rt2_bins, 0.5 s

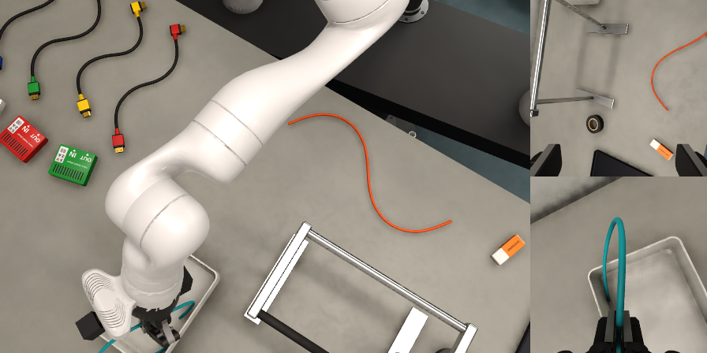R 720 -178 150, 41 -5 -91, -51 -84 -18, 3. L 331 212 342, 48 -22 -85, -87 -6 -48, 85. Camera 628 -27 948, -21 -10 -97, -40 92 0

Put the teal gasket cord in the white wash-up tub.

0 102 121 92 146 182 91 254 128 128 128 128 128 128 0
